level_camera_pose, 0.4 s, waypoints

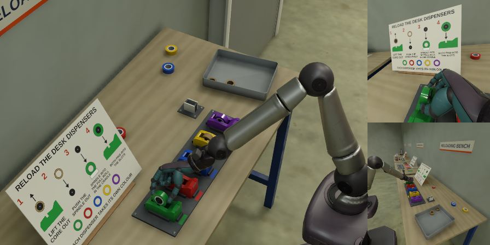R -67 1367 1020, -37 68 -63, -86 0 51, 28, tips 15 16 125, 15 74 125, 7 45 63, -10 43 56, -22 42 50. Base. Camera 1440, 0 72 70, 100 0 0
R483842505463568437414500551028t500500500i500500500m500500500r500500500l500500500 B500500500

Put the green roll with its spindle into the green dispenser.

R483843505463568437414500551013t502514498i502487498r501499501l501499501
